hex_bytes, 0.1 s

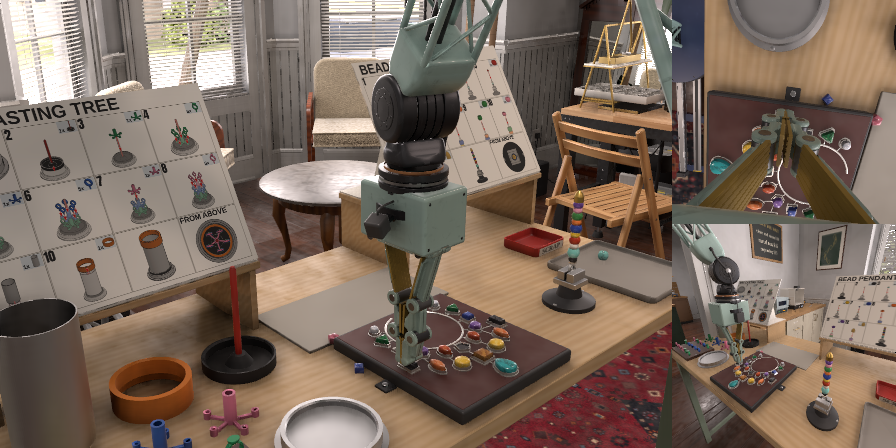R 94 503 877, 0 100 0, -64 0 77, 0. Base. Camera 559, -1 34 94, 100 2 0

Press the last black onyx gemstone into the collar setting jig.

7FC7FD7DF800800800FFA800800800
